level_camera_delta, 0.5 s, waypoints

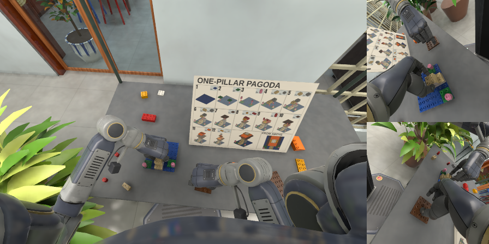R 64 606 91, 0 100 0, -99 0 12, 23, tips 15 20 124, 15 73 125, 6 43 74, -10 40 66, -22 39 59. L -93 593 186, -1 100 2, -99 -1 12, 16, tips 15 -24 124, 16 -65 125, 7 -45 63, -10 -43 56, -22 -42 50. Base. Camera 644, 0 86 51, 100 0 0

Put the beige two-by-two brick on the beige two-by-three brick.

R500500500500500500501t499500500i500500500m500500500l500500500 L500503502500500500485t502477493i503522493m500500500r500500500l500500500 B500500500
